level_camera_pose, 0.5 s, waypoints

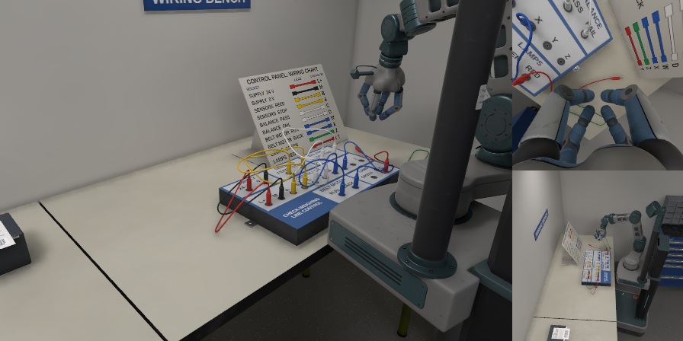R 365 322 1158, -3 96 29, 57 -23 79, 23, tips 0 -21 157, 20 0 157, 0 21 158, -20 0 157. Base. Camera 1317, 0 41 91, 100 0 0
R591580540497596529557477579023t500500500i500500500m500500500r500500500 B500500500

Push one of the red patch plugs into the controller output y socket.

R591583554496591542497458591023t500499500i501500500
